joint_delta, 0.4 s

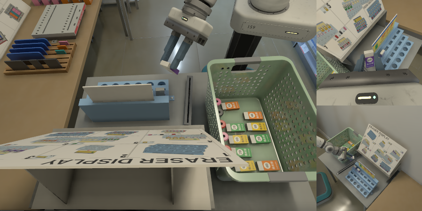R joints 28 19 118 -37 -4 42, 601 -271 1060, 65 -29 -70, -50 -86 -10, 27. Torso joints 528. Camera 931 -164 1427, -45 -22 -86, -32 94 -7

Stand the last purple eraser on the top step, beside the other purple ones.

R615600464395250419473
